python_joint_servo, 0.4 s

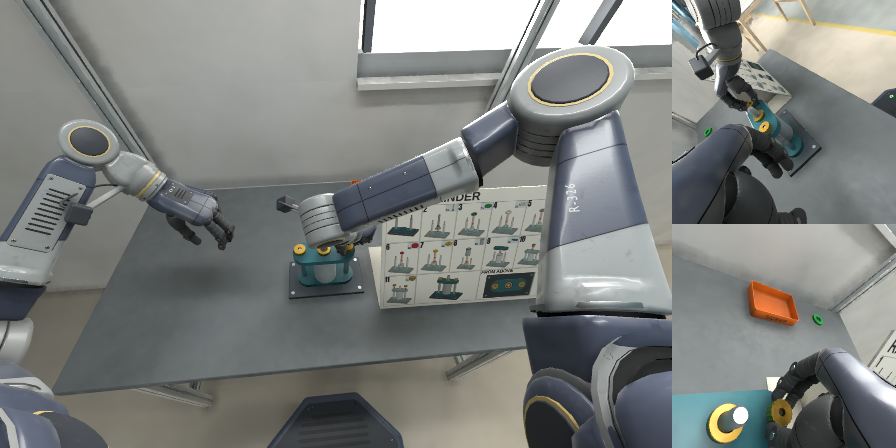R joints 8 108 -118 103 73 -83 132, 457 -63 151, -1 0 -100, 82 -58 -1, 20, tips 16 29 124, 24 64 125, 6 64 125, -10 40 60, -21 40 54. L joints 54 70 -63 84 102 -103 -68, 448 229 216, 0 0 -100, 17 99 0, 40, tips 15 -20 124, 23 -74 126, 6 -74 125, -10 -40 66, -21 -39 60. Torso joints 591. Base. Head -5 50. Camera 111 -5 648, 64 -6 -77, -9 -100 0
right.servo_j([0.145, 1.890, -2.055, 1.794, 1.276, -1.441, 2.298])
right.gripper.move(0.020)
right.move_thumb(0.016, 0.029, 0.124)
right.move_index(0.024, 0.064, 0.125)
right.move_middle(0.006, 0.064, 0.125)
right.move_ring(-0.010, 0.040, 0.060)
right.move_little(-0.021, 0.040, 0.054)
left.servo_j([0.948, 1.215, -1.091, 1.470, 1.783, -1.790, -1.189])
left.gripper.move(0.040)
left.move_thumb(0.015, -0.020, 0.124)
left.move_index(0.023, -0.074, 0.126)
left.move_middle(0.006, -0.074, 0.125)
left.move_ring(-0.010, -0.040, 0.066)
left.move_little(-0.021, -0.039, 0.060)
torso.move(0.591)
base.move(0.000, 0.000, 0.000)
head.move(-0.086, 0.872)

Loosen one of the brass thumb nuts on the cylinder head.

right.servo_j([0.508, 1.887, -2.012, 1.995, 0.941, -0.905, 1.583])
right.gripper.move(0.005)
right.move_thumb(0.017, 0.047, 0.118)
right.move_index(0.023, 0.055, 0.122)
right.move_middle(0.005, 0.054, 0.121)
right.move_ring(-0.010, 0.041, 0.057)
right.move_little(-0.021, 0.041, 0.052)
left.servo_j([0.948, 1.217, -1.090, 1.470, 1.785, -1.792, -1.188])
left.move_middle(0.006, -0.074, 0.126)
left.move_ring(-0.010, -0.040, 0.067)
left.move_little(-0.021, -0.039, 0.059)
torso.move(0.589)
